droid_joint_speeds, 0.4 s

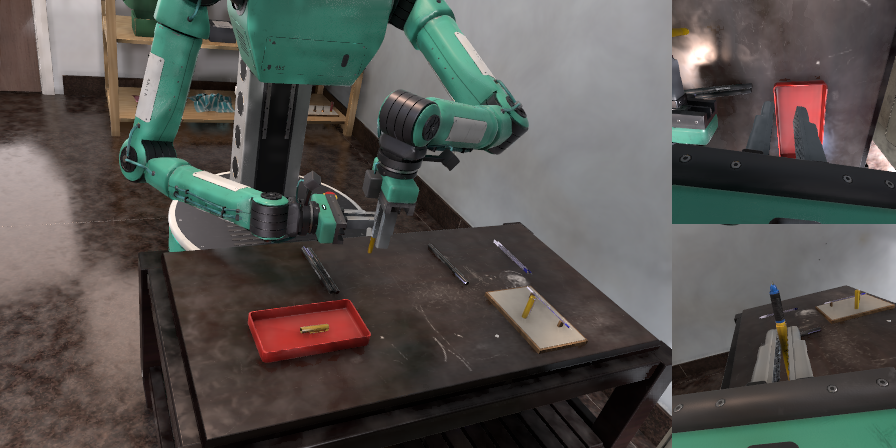R joints 4 16 -28 103 99 -50 102, 472 38 112, 17 99 0, 99 -17 -1, 9. L joints 66 9 -67 82 -118 102 -38, 612 -30 171, 2 -1 -100, 97 -23 2, 21. Torso joints 332. Base. Camera 1274 -464 641, -76 40 -51, 37 91 17

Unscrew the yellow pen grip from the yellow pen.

[0.00, 0.00, 0.00, 0.01, 0.00, 0.00, 0.01, 1.00, 0.20, 0.34, -0.28, 0.45, 0.37, -0.13, -1.05, 0.81, -0.002, 0.000, 0.000, 0.000]
